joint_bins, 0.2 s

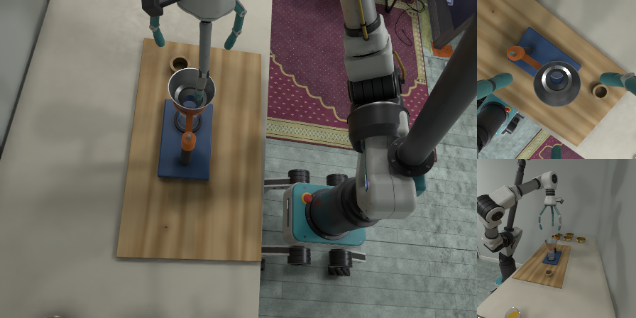R joints 165 28 -93 86 136 -112 148, 578 -101 287, 0 0 -100, 14 -99 0, 124, tips 0 -69 199, 59 34 200, -59 34 199. Torso joints 87. Camera 587 262 817, -17 -33 -93, -98 -6 19

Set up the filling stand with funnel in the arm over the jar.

done
